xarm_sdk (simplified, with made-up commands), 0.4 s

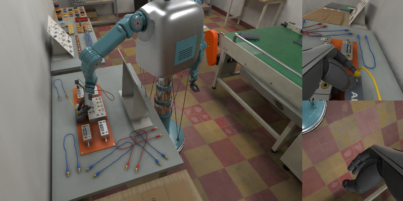R -21 -415 603, -68 -22 -70, 73 -11 -67, 25, tips 15 27 124, 21 67 125, 4 67 126. L 79 646 884, 9 74 -66, 99 0 13, 2, tips 12 -34 124, 16 -57 125, 7 -45 63. Base. Camera -898 860 1795, 58 -47 -67, -62 -78 2
right.set_servo_cartesian([-21.2, -415.4, 602.6, -136.1, 13.6, 94.3])
right.set_gripper_position(221)
right.move_thumb(15.1, 26.8, 124.1)
right.move_index(21.1, 66.5, 125.2)
right.move_middle(4.2, 67.2, 125.6)
left.set_servo_cartesian([78.6, 646.3, 883.6, 169.0, -47.5, 98.0])
left.set_gripper_position(18)
left.move_thumb(11.5, -34.1, 123.8)
left.move_index(16.4, -57.4, 125.0)
left.move_middle(7.0, -44.7, 62.7)
base.move(0.0, 0.0, 0.0)

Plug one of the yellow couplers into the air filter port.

right.set_gripper_position(224)
right.move_thumb(15.2, 26.7, 124.2)
right.move_index(21.0, 66.7, 125.3)
right.move_middle(4.2, 67.4, 125.0)
left.set_servo_cartesian([78.5, 646.7, 877.1, 169.0, -47.5, 98.0])
left.set_gripper_position(0)
left.move_thumb(14.5, -43.1, 121.1)
left.move_index(17.5, -48.8, 122.2)
left.move_middle(6.9, -44.7, 62.5)
base.move(0.0, -0.2, 0.0)
